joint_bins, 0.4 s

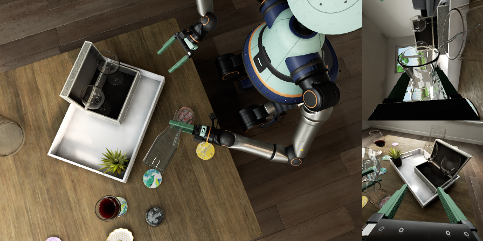R joints 108 48 -109 132 -140 68 90, 495 -131 262, 79 14 -59, 17 -99 -1, 80. L joints 15 35 -33 105 -141 6 -93, 555 103 175, 81 -58 1, 2 2 -100, 57. Torso joints 25. Camera 629 380 1422, -9 -22 -97, -94 34 1

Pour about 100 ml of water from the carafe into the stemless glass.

128 128 128 128 128 128 128 255 128 128 128 128 127 129 127 150 128
